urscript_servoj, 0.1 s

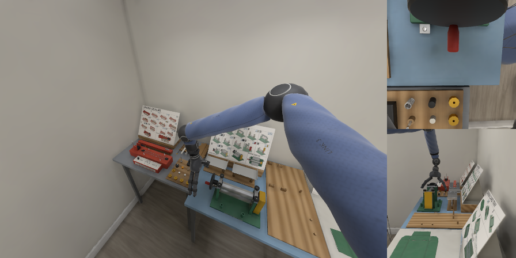R joints 100 -14 -122 88 -70 17 10, 618 206 95, -6 -26 -96, -100 3 5, 152, tips 0 -115 160, 15 116 162, -15 115 162. Torso joints 795. Base. Camera 138 37 829, 75 35 -56, 42 -91 0
servoj([1.7386, -0.2467, -2.1345, 1.5294, -1.2285, 0.2908, 0.1770])
rq_move(0)
set_thumb([0.000, -0.115, 0.160])
set_index([0.015, 0.116, 0.162])
set_middle([-0.015, 0.115, 0.162])
set_torso([0.795])
set_base([0.000, 0.000, 0.0000])

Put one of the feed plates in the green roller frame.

set_thumb([0.000, -0.119, 0.157])
set_index([0.015, 0.119, 0.160])
set_middle([-0.015, 0.119, 0.160])
